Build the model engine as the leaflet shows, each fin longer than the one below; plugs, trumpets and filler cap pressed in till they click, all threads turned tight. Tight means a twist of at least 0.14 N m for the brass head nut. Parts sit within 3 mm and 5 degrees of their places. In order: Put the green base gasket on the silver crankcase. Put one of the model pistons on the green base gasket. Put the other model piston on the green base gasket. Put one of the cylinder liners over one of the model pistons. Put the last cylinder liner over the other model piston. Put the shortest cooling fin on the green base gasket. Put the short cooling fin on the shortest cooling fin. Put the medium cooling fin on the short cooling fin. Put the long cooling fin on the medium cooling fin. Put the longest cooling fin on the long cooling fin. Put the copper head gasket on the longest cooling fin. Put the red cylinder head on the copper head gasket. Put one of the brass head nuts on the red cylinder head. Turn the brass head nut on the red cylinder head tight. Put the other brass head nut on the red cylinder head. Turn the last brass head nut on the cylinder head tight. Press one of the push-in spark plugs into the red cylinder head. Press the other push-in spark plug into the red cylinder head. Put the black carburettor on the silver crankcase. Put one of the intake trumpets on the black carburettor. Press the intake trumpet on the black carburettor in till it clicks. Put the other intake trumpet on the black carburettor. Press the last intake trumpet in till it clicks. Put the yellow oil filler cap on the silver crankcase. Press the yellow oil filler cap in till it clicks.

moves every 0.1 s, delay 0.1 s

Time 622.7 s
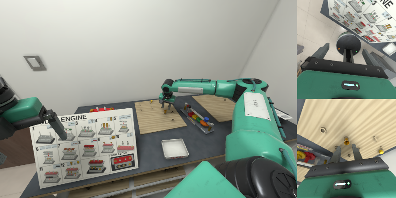C534 R537621404507598520408499538037e611550344 L428562286500600500584500554110e359523227 E468533

R499511499
R499513499500500499500
R499512499
R500510499
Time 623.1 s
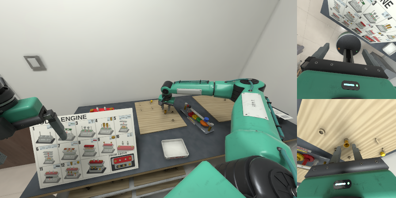C534 R536626404509598519408501538037e610551345 L428562286500600500584500554110e359523227 E468533

R500508499500501500500
R500504498
hold
hold
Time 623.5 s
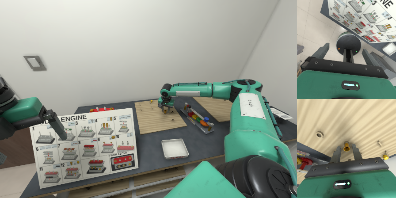C534 R536630403509598519408501539037e609552345 L428562286500600500584500554110e359523227 E468533

R500498499500500500463
hold
hold
R499499499
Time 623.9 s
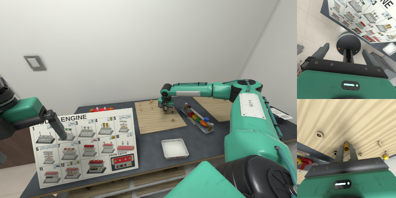C534 R536630403509598519408501539019e609552345 L428562286500600500584500554110e359523227 E468533

hold
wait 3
R500493499
R500488499
R500485499e499494500
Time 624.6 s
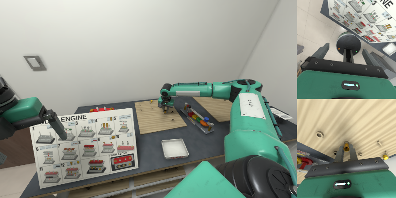C534 R536629404509598519408501539019e609552345 L428562286500600500584500554110e359523227 E468533

R500483498e500492499
R500476498
R499469498
R491461496500499500500
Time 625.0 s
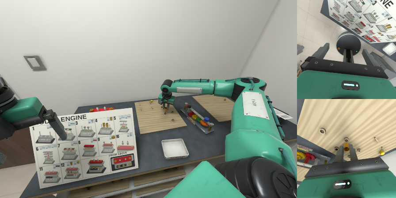C534 R536621404509598519408501539019e610549344 L428561286500600500584500554110e359523227 E468533

R481456493500498500500
R468458487500496499500e480481510
R456463483500493499500e473478513
R450467482500493500500e466479515
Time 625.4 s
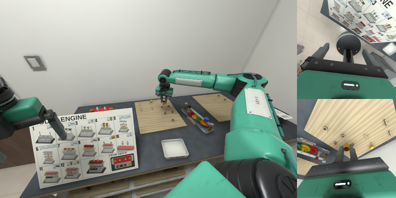C534 R528604401508598520407501536019e606544346 L428561286500600500584500554110e359523227 E468533

R449472481499494501500e464480514
R448477480500494501500
R446482479500494500500
R444487479500493500500
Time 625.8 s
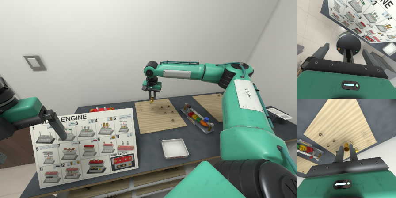C534 R506591393506598520404501526019e592535352 L428561286500600500584500554110e359523227 E468533

R442490479500491501500e452488511
R443493479500490501500e452488508
R444495478500491501500e450491506
R444497479500492501500e449493504
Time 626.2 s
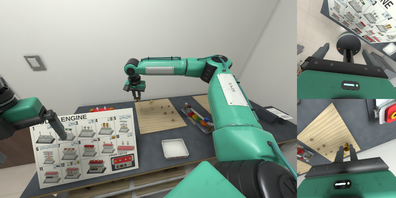C534 R481587384504598520401501514019e571529356 L428562285500600500584500554110e359523227 E468533

R443498479500492501500
R443498479500492501500
R444499479500492500500e446500497
R446499479500492500500e448500494
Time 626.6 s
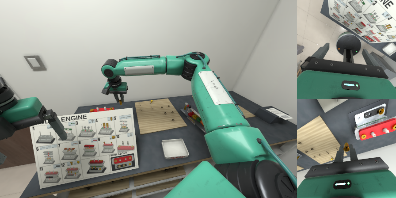C534 R455586375501598520400500501019e549527357 L428561285500600500584500554110e359523227 E468533

R451499481500493501500e454503493
R460502484500494501500e461505493
R468506488500494501500e468507494
R478514492e476509496
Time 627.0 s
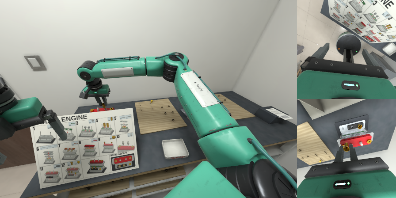C534 R434587367499598520400501490019e528528354 L429562285500600500584500554110e360523227 E468533

R486522494
R494527497
R499528499
R501529499
